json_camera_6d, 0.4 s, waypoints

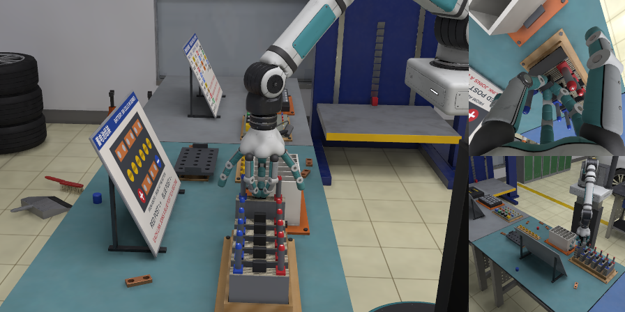R 60 76 1339, -2 94 34, -7 34 -94, 8, tips 0 -12 146, 91 -30 144, 6 10 146, -6 10 146, -91 -30 144. Base. Camera 684, 1 -94 -34
{"arm": {"position": [0.060, 0.076, 1.339], "rotation": [0.998, 0.038, -0.058, -0.068, 0.342, -0.937], "gripper": 0.008, "thumb": [0.000, -0.012, 0.146], "index": [0.091, -0.030, 0.144], "middle": [0.006, 0.010, 0.146], "ring": [-0.006, 0.010, 0.146], "little": [-0.091, -0.030, 0.144]}, "base": [0.000, 0.000, 0.000]}

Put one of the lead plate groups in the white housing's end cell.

{"arm": {"position": [0.063, -0.008, 1.316], "rotation": [0.837, 0.203, -0.507, -0.546, 0.282, -0.789], "gripper": 0.007, "thumb": [0.000, 0.012, 0.129], "index": [0.089, -0.029, 0.145], "middle": [-0.006, -0.010, 0.131], "ring": [0.005, -0.010, 0.131], "little": [-0.089, -0.029, 0.145]}, "base": [0.000, 0.000, 0.000]}
